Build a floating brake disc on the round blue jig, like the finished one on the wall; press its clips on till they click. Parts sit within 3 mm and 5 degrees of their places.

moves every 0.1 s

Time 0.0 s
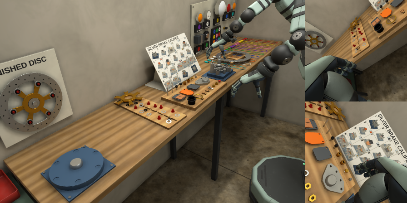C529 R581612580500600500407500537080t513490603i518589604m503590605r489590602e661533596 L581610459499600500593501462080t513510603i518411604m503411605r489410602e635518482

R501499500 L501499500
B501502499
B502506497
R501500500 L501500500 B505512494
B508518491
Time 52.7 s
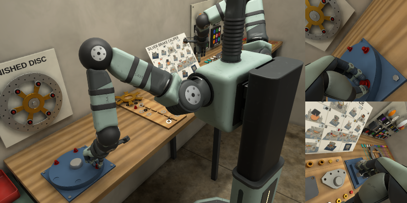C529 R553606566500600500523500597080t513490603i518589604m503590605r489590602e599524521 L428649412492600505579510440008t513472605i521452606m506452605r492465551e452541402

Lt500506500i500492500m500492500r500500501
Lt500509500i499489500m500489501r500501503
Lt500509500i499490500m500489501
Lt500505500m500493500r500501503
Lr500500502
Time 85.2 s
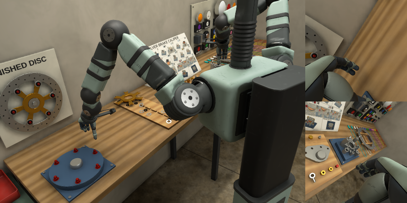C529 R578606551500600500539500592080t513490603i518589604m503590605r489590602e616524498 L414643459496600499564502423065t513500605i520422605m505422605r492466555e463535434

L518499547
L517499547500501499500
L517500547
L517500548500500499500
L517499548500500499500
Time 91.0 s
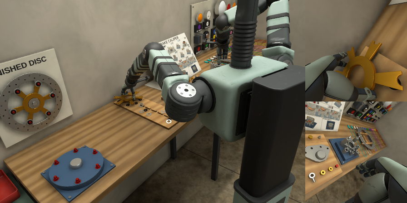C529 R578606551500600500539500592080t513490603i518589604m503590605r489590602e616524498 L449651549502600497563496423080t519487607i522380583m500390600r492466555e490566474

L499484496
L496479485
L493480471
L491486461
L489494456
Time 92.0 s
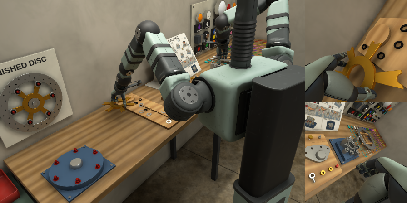C529 R578606551500600500539500592080t513490603i518589604m503590605r489590602e616524498 L440643515502600498563497422080t520486607i522380583m500389599r492466555e486542461

L490499455e490490487
L489499455500501500500
L489499456
L490499456
L490498456499501500500
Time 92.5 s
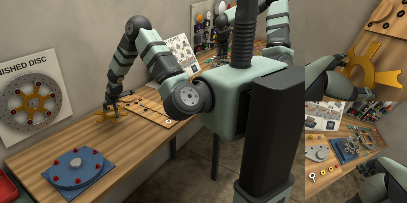C529 R578606551500600500539500592080t513490603i518589604m503590605r489590602e616524498 L433643491502600498562497421080t520486607i522380583m500389599r492466555e478536451

L490499456
L490499456
L490498456
L491499456500501500500
L491499457
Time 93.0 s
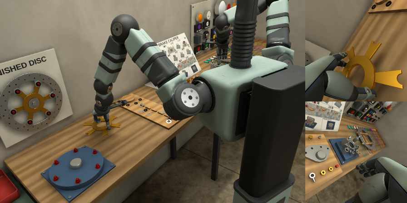C529 R578606550500600500539500592080t513490603i518589604m503590605r489590602e616524498 L426643466502600497560497420080t520486607i522380583m500389599r492466555e468533438

L490499456500501500500
L490498456
L490498456
L490499457500501500500
L490499457
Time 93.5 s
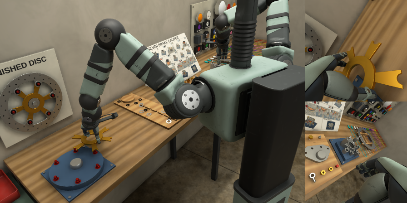C529 R578606550500600500539500592080t513490603i518589604m503590605r489590602e616524498 L419643442502600497559497419080t520486607i522380583m500389599r492466555e459533421

L490498456
L490498457
L491499458
L492499460
L493498467500500500500
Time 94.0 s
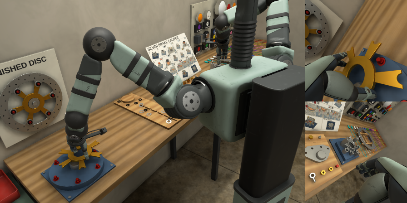C529 R577606550500600500539500592080t513490603i518589604m503590605r489590602e616524498 L413643419502600497559496419080t520486607i522380583m500389599r492466555e455535406

L495498477e494507494
L498499488e495506501
Le498503502
hold
hold
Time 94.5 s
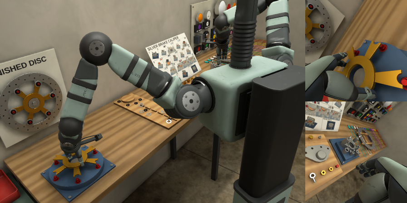C529 R577606551500600500540500592080t513490603i518589604m503590605r489590602e616524498 L411643413502600497559496419080t520486607i522380583m500389599r492466555e453537405

hold
hold
L502498500
L503497501
hold
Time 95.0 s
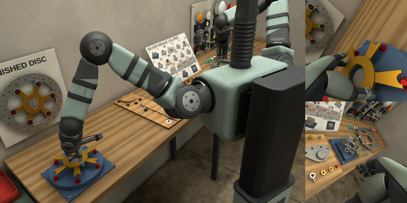C529 R577606550500600500539500592080t513490603i518589604m503590605r489590602e616524498 L411643413502600497559496419080t520486607i522380583m500389599r492466555e453537405

hold
hold
L499503499500502498500
L497507499499503497500
L498509499499502498500
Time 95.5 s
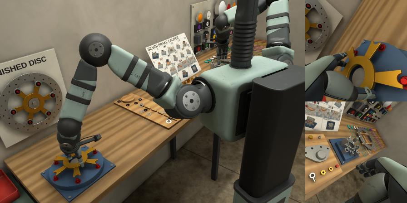C529 R578606550500600500539500592080t513490603i518589604m503590605r489590602e616524498 L411645413504600496557494418080t520486607i522380583m500389599r492466555e452539405

L500510499
L501509500
L502507500
L502504499
hold
